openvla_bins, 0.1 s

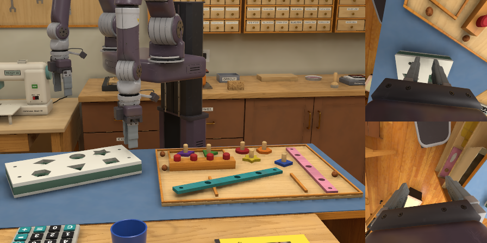R -461 -120 1663, 0 96 27, 60 22 -77, 94. L -160 64 1338, 0 96 27, 42 25 -88, 32. Base. Camera 501, 0 -96 -27

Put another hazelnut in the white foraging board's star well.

128 128 128 128 128 128 255 143 126 138 128 140 132 87 128 128 128
